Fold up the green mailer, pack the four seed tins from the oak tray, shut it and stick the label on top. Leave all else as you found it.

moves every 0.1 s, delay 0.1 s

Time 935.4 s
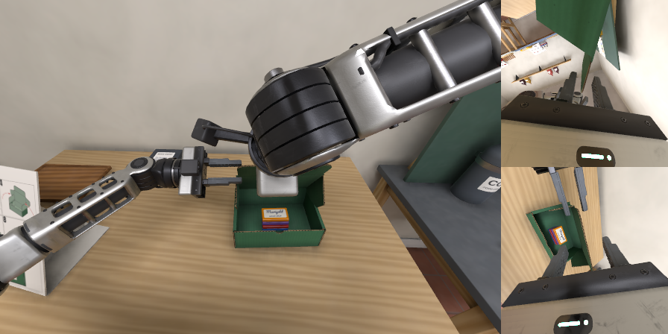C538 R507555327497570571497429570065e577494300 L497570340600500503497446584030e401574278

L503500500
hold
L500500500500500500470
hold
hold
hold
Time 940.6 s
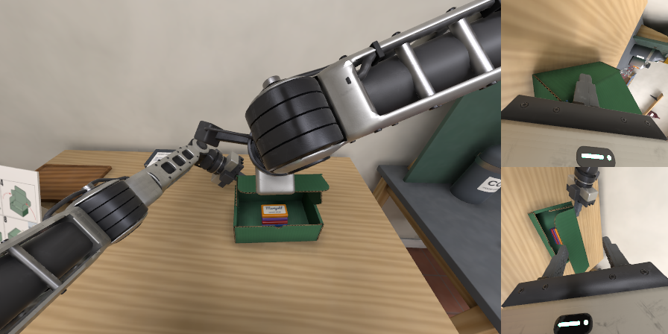C538 R507558332497570571497429570065e577496302 L502614374576565503564424502000e445561304

R499538522500500500500
R500538507
R500536494e491518510
R500536491e489517509
R500537495e489520509
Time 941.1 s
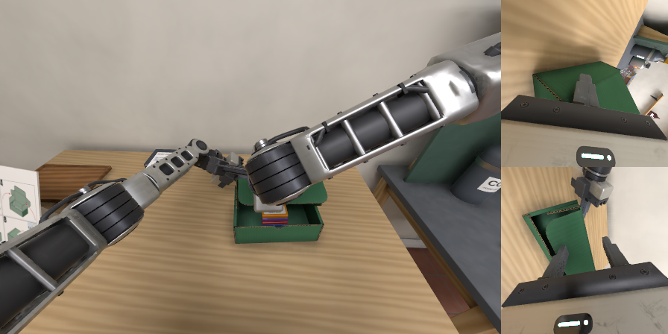C538 R506580337497570571497429570064e572509309 L502614373576565503564424503000e443562303

R500536500 L500500500
R500533504
R500526507
R500519509
R500512510
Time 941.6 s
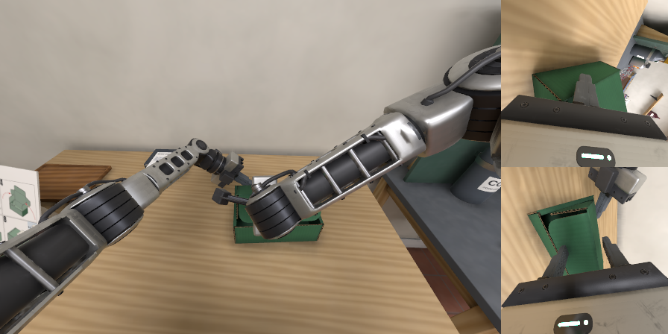C538 R506595339497571571497429571065e569519312 L502614373576564503564424503000e443562303

R500507509500500500495
R500510503
R500515497500500500488
R500514492
R501510490500500500493e493505501
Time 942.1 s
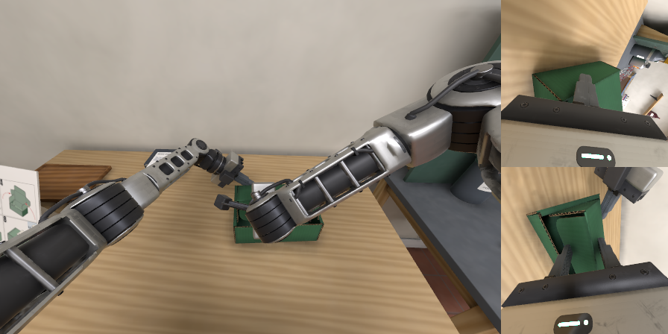C538 R506601339497571571497429571049e568524313 L502614373576564503564424503000e443562303

R500508490
R500509490500500500517
R500510491
R501511491500500500536
R500517491
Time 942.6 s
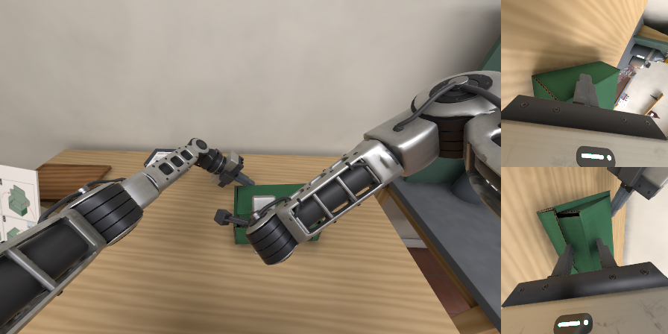C538 R507605334497570571497429570042e565526314 L502613373576565503564424503000e443562303

R500523492
R501533490
R500522498
R500517498
R500513499e495507500
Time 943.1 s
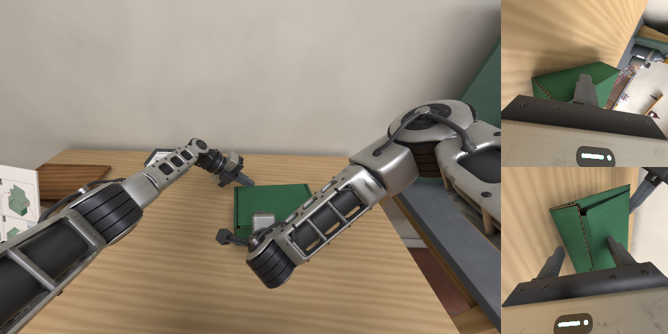C538 R507615331497570571497429570078e563534315 L502613373576564503564424503000e443562303

R500507500
hold
hold
R502485500 L490486502
R505470500498500500500 L479472503
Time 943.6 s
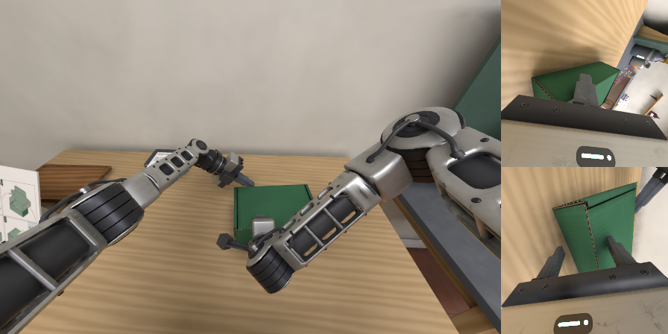C538 R507616331497570571497429570078e562535314 L500612373576564503564424503000e441562303

R512463503492499502500 L467467504503502503500
R520466506484498504500 L462472504506506506540e472483502
R530473510477497505500 L461481505512511511540
R535480512473496507500 L462492505517515516540
R535482514473496508500 L462498505518517519533
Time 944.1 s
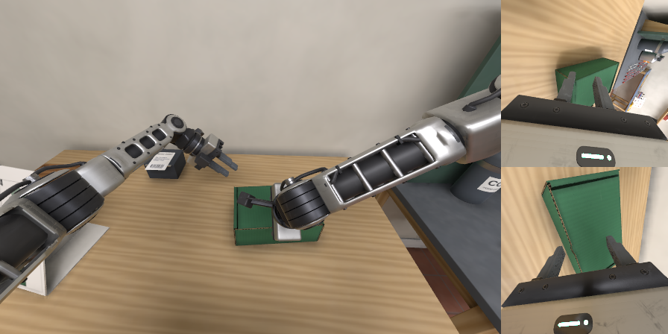C538 R518601334490586549497450587078e582519309 L483600375568573504573433485043e429556303

R534482515474497508500e545503473 L462501505518517519500
R532485516473496508500e532521483 L461501505518517518500
R532491518472495507460e515522494 L459501506519517519500
R525498528481496506460e498516505 L458500507519517519500
R518506539492498503460 L458501507519517519500
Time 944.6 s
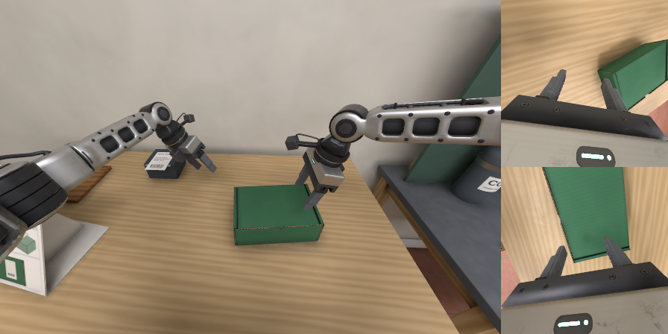C538 R536594346474597500495499600039e601522299 L459600378538591518577480440066e415550300

R512512540499499500461 L459500507519517519500
R507513534 L459499507519517520500
R504509520 L459498508520517520500e473494484
L459497508520518519500
R500500501 L460497507519518519500
